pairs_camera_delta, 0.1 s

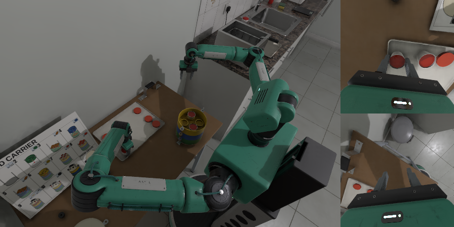R 105 -238 1299, -9 62 78, 100 2 10, 55. L -252 202 1094, -8 62 78, -73 -57 38, 45. Base. Camera 1034, 8 -62 -78

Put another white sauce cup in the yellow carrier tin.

R: position x=+0 y=+0 z=+0 rotation rx=+0.1 ry=+0.0 rz=+0.0 | L: position x=+6 y=-19 z=-21 rotation rx=+0.0 ry=+0.3 rz=+0.4 grip=-3 | base forward=+0 left=+0 turn_left=+0.0
